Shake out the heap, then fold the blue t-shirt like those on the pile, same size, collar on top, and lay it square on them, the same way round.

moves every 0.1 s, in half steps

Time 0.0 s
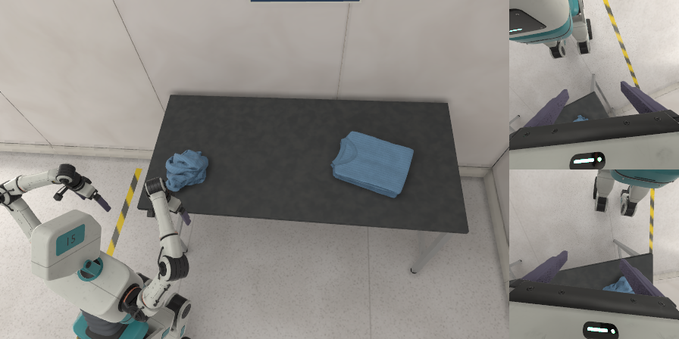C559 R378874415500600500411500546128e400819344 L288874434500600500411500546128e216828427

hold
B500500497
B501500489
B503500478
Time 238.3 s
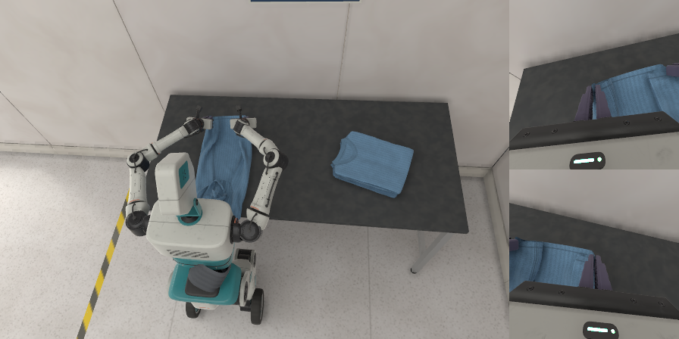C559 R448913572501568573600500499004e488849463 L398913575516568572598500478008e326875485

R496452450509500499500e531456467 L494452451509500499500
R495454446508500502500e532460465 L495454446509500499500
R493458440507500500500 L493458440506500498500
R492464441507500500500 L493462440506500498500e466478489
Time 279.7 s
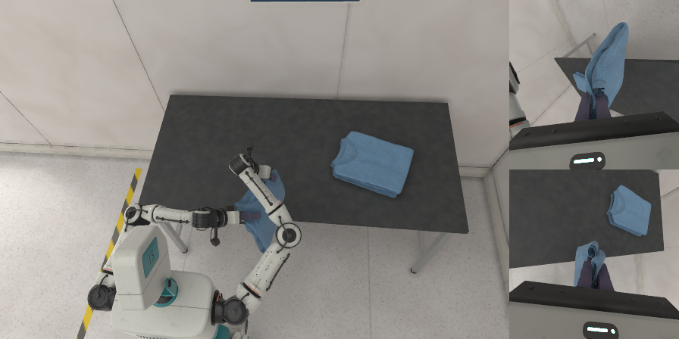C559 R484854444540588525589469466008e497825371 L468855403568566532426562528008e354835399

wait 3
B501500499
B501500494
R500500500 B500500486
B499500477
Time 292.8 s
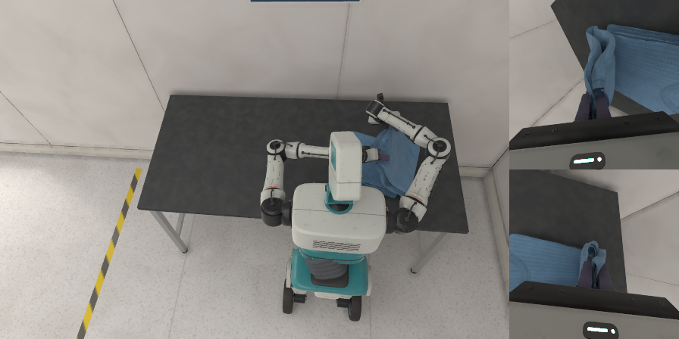C559 R629886521552583518582456464008e644829452 L612886481575560526434569529008e489858480

hold
hold
hold
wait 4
R486508507498500497500 L486508507499500498500
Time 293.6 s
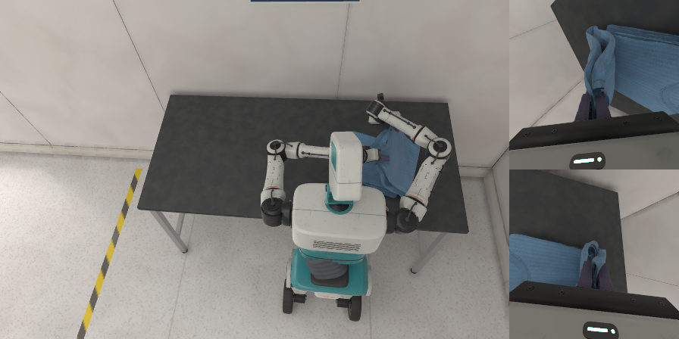C559 R629886520552583518583457464008e644829452 L612886481575561527434569529008e489858480

R472516512 L472516512498500497500
R467522515498500497500 L465522516498500497500
R468522514499498496500 L467522515498500497500
R468522514 L470522513498500497500
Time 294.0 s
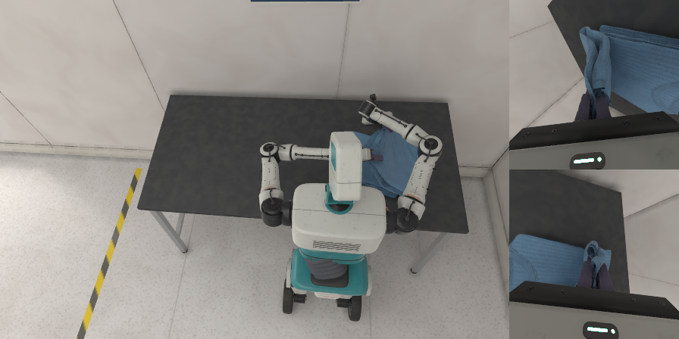C559 R622890523554582517581454465008e637831457 L605890484577559526436571528008e480863479

R468522514501500497500e464508519 L470524513498498497500
R470524513498500497500e462508518 L470524513
R472524512498498497500e465510516 L472524512498500497500
R472524512 L473524513
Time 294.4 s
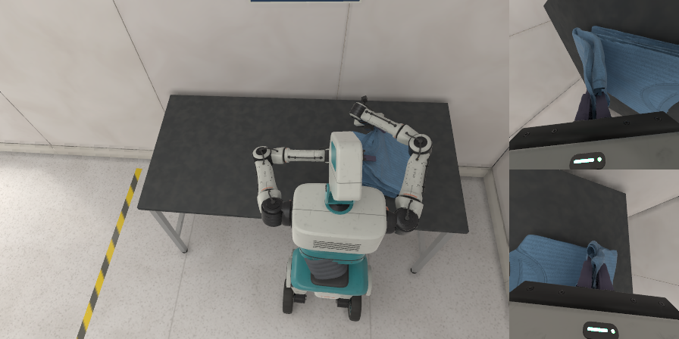C559 R616895526556581516580452465008e629833461 L599895487578557525437573527008e472867478

R472524512501500497500 L473526511498500497500
R474526512499500496500 L473526511499500496500
R474528512 L474528512499500496500e468512488
R474528512498498497500 L474528512498500497500
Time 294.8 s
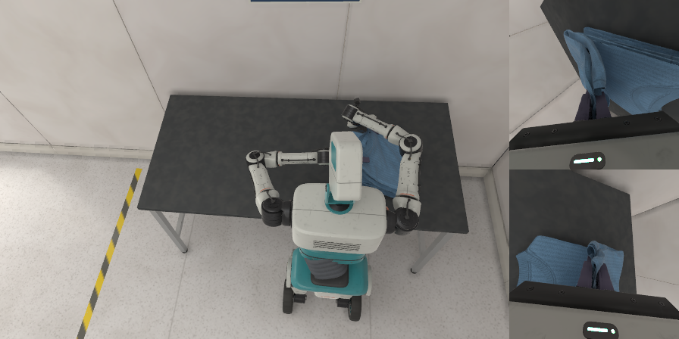C559 R610901529558580516579450465008e622837463 L593901489579555525439575527008e464870475

R476528511 L476530511
R475528509498500497500 L476530511498498497500
R478528510499500496500 L478528510
R479528509 L479528509498500497500
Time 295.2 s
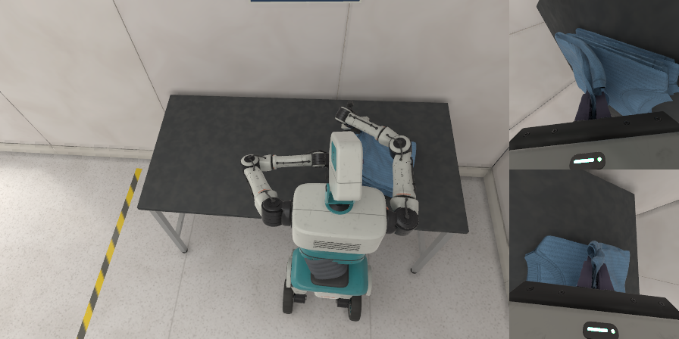C559 R605908531560579515578447466008e613842466 L587908492580554525441576526008e458873472

R481528508501500497500 L481528508498500497500
R483528507498500497500 L481528508498500497500
R483528507 L483528507
R484528508501498497500 L484528506498500497500
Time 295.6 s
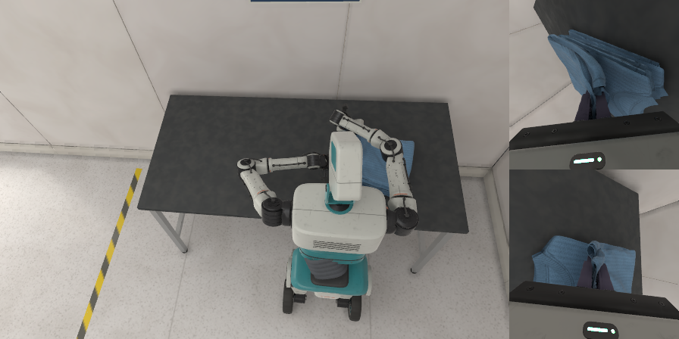C559 R601914533561578514577445467008e606847466 L583914493582553524442578525008e454876469

R487526506501498497500 L487526506
R491516504499500498500 L491516504
hold
hold
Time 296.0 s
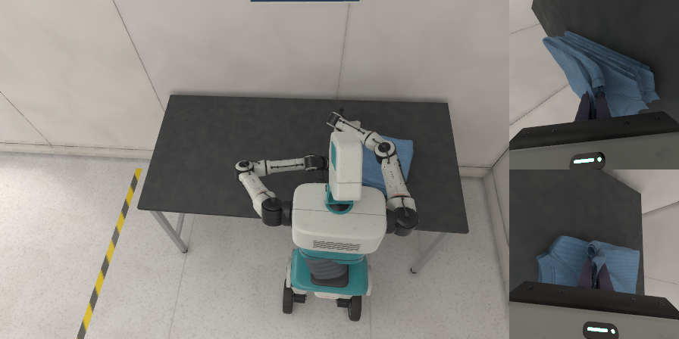C559 R599918534563577514576444467008e601850466 L581918494582552523443579525008e452877467

hold
hold
hold
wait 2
R496504498496500493500 L496504498497500492500
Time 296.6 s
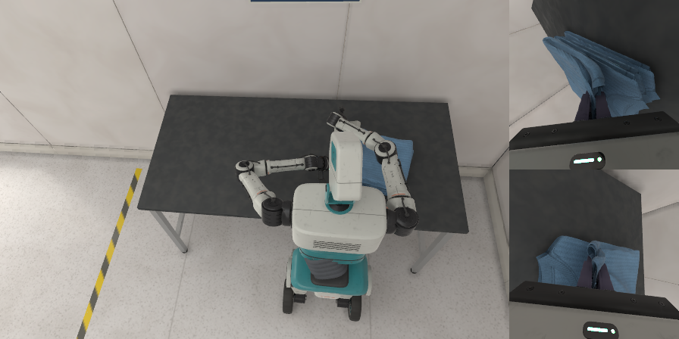C559 R599918534562577514576444467008e601850466 L582917494582552523443579525008e452877467

R492508496493500486500 L491508497494500487500
R488510496492500481500 L489510498493500486500
R489508498493500483500 L491508497493500486500
R493504497 L493504497496500491500
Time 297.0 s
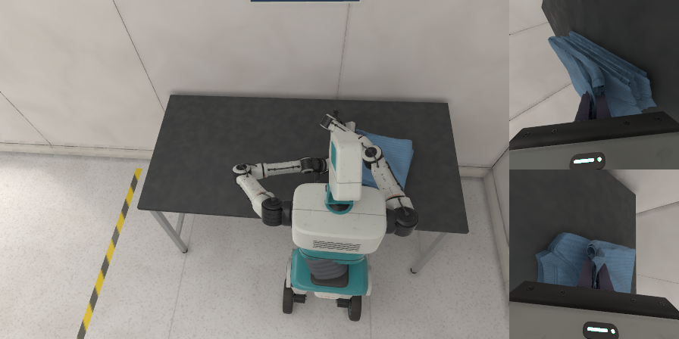C559 R597919533571570509569434470008e587856464 L580919493587544521452585521008e448879464

R496500498501498497500
hold
L500500500
R500500500
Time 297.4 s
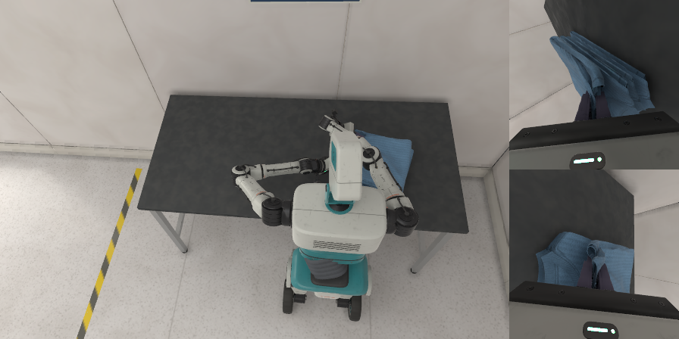C559 R596919533572569510568433470008e587856464 L579920493588543521453586521008e447880464

L500500500
hold
hold
R500500500499500498524
hold
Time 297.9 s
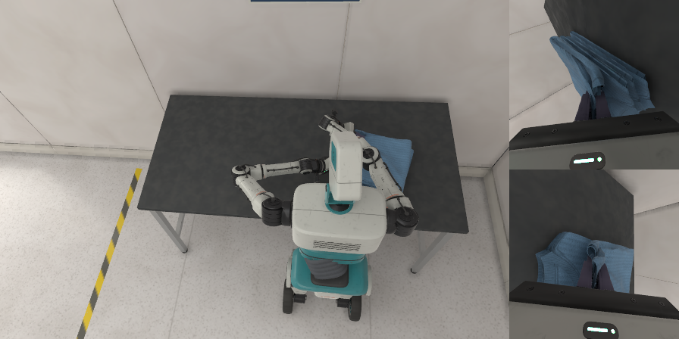C559 R597919533572569509568433470008e586856464 L579920493588543521453586521008e447880464

R500500500500500500500
hold
hold
hold
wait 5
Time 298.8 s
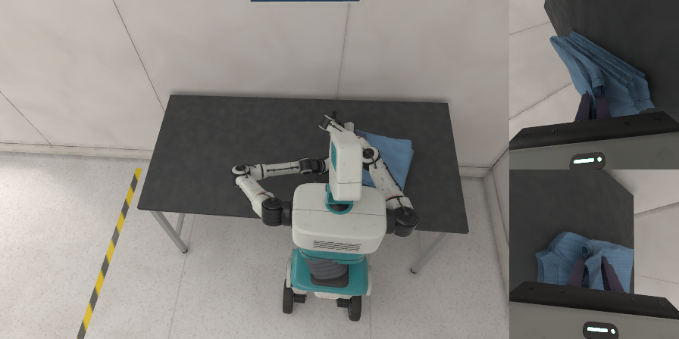C559 R597919533572569510568433470032e586856464 L579920493588543521453586521008e447880464

R487494502502500506500
R473486503505500511500
R469482504506500513500
R469482504505500511500
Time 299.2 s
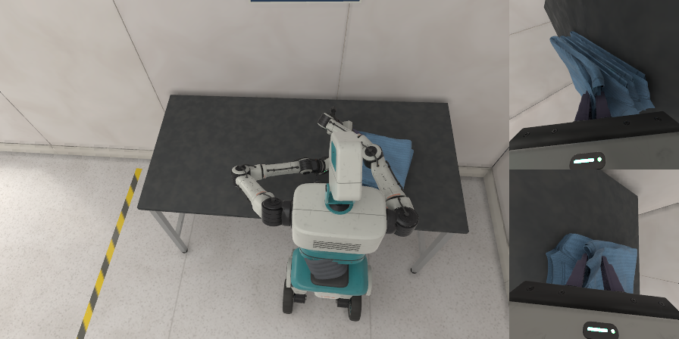C559 R591916533566574512573439468032e588853465 L579920493588543521453586521008e447880464

R467484505505500511500
R466484503504500514500
R466482503504500514500
R466482506506500513500
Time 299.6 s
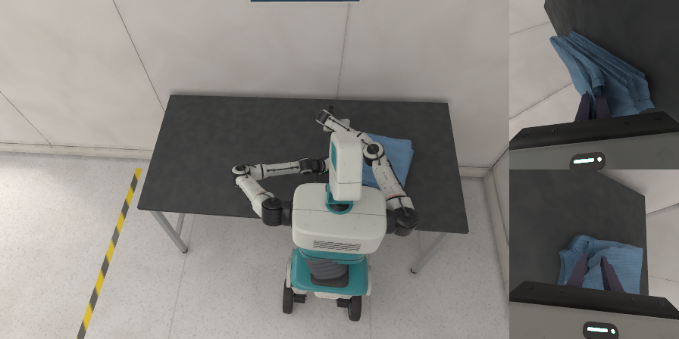C559 R584913534559579515578448466032e589849465 L579920493588543521453586521008e447880464

R462482508506500513500
R464480507505500511500
R467480505505500511500e493480497
R470480506506500513500e501474502
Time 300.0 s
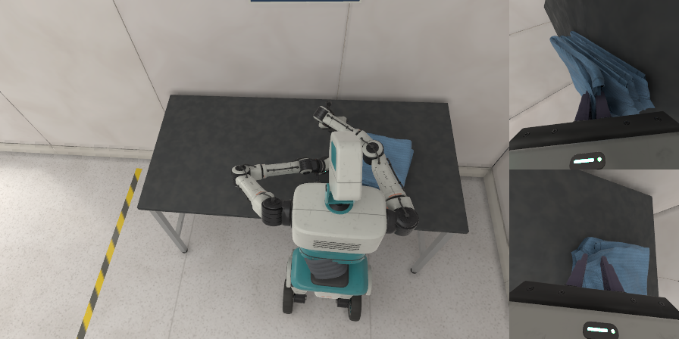C559 R576908536551584519583457464032e587846465 L579919493588543521453586521008e447879464

R476476507505500511500e504480499 Le499498503
R481472503504500509500
R482468502503500508500
R484466501503500508500
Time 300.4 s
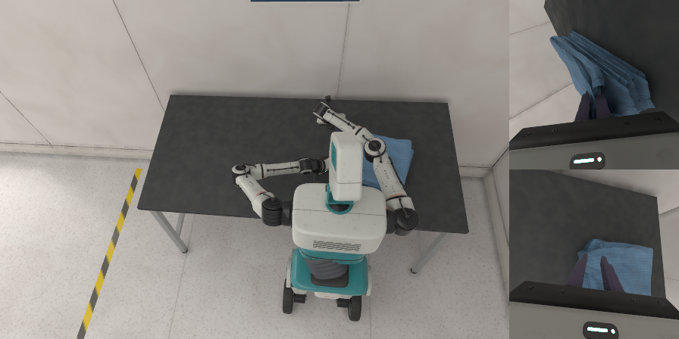C559 R571902537546586521586464463032e588841465 L579919493588543521453586521008e447879464

R484462501504500509500
R487460502504500509500
R491458501503500508500
R493460500503500508500
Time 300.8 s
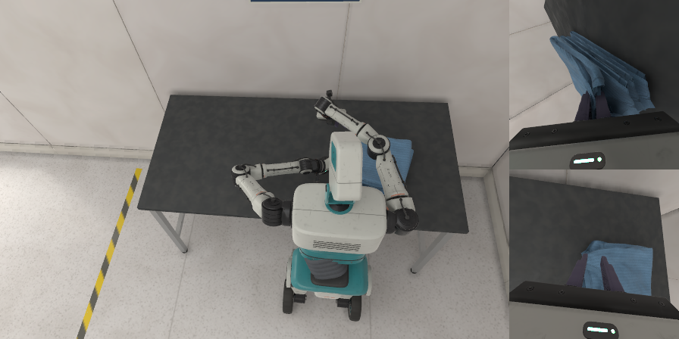C559 R569893537540589524588471462032e591836465 L579920493588543521453586521008e447879464

R496474501
hold
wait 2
R500500500
hold
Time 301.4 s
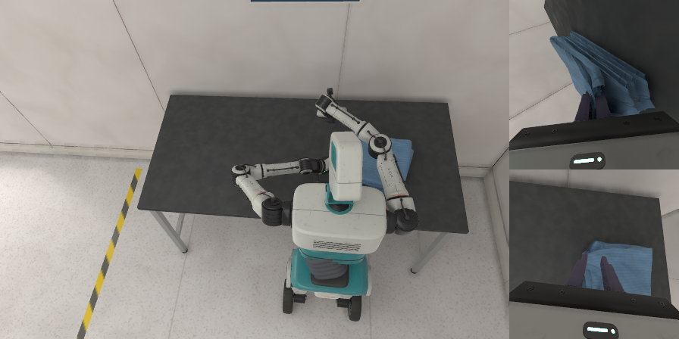C559 R568890537538589524588472462032e592835464 L579920493588543521453586521008e447879464

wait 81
L500500500500500500524
hold
hold
hold
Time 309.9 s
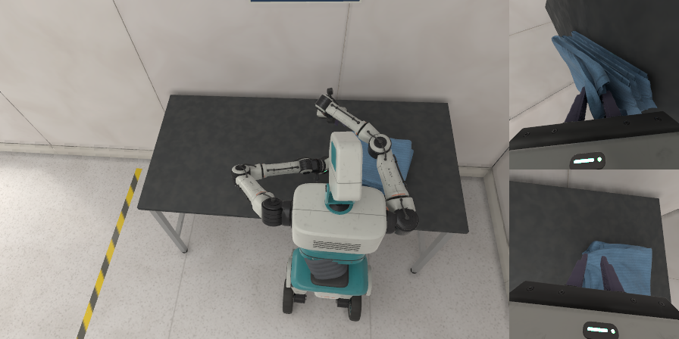C559 R568890537539589524588472462032e592835464 L580919493588543521453586521031e447879464

hold
hold
hold
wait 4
L484498498
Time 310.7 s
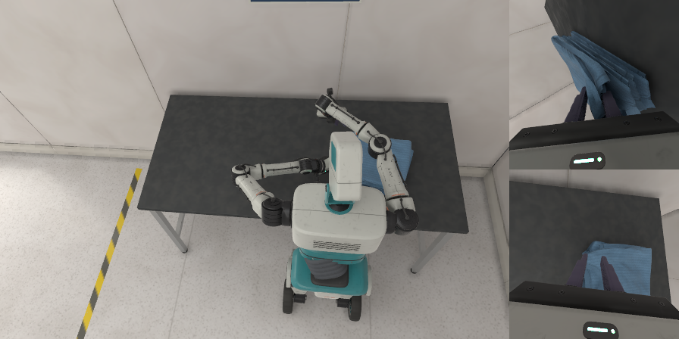C559 R568890537539589524588472462032e592835464 L579919493588543521453586521031e447879464

L469492494
L464488493499500498500
L464484493
L464484493501500497500
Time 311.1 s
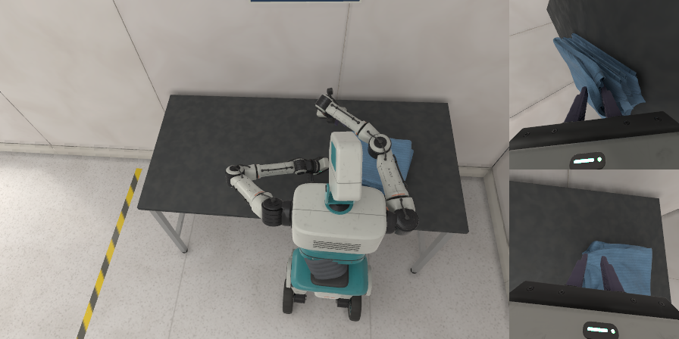C559 R568890537538589524588472462032e592835464 L572917492588543521453586520032e440875461

L464486493
L461486492
L460486491
L460486491e470458487
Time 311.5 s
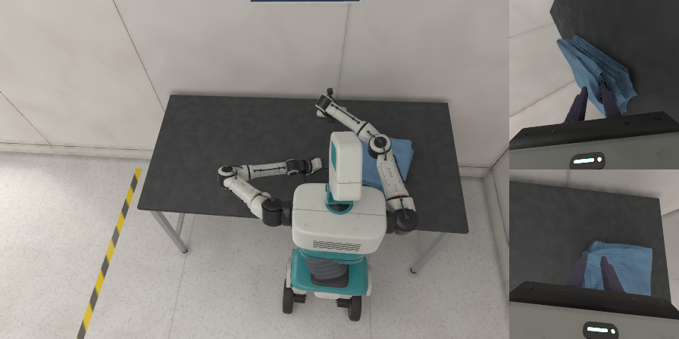C559 R568890537538589524588472462032e592835464 L563914490588542521454586520032e432869457

L460486491499500503500
L460484491
L463482491501500502500
L463478496502500503500
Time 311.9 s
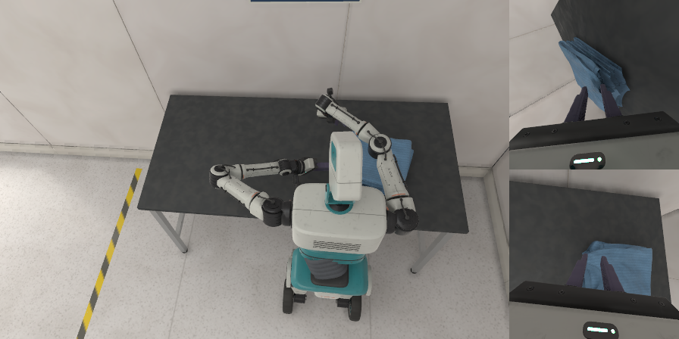C559 R568890537538589524588472462032e592835464 L554910488588543522453586521032e426860453

L465474497503502508500
L466468499504502509500
L468464499503500508500
L476462497503500508500
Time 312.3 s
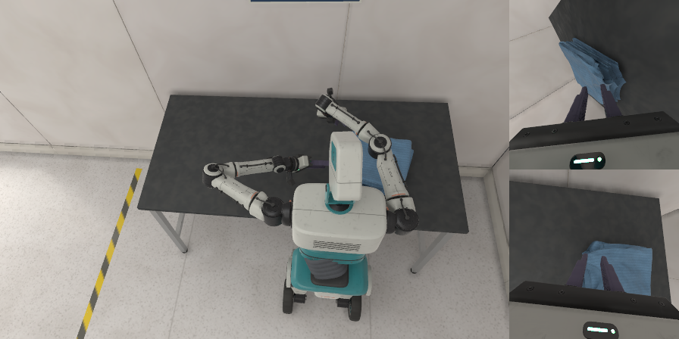C559 R568890537538589524588472462032e592835464 L546903488585547523448582523032e421850449

L483462497504502509500
L491462501502502511500
L498460504502502511500e505472504
L502458506503502512500e509470511
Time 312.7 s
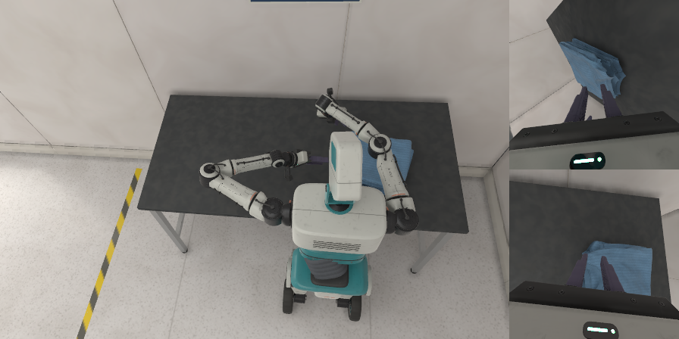C559 R568890537539589524588472462032e592835464 L544894488581553523442578525032e419844447

L503458508503502512500e511472512
L505458511502502511500e512472514
L509458513502502511500
L513454516503502512500
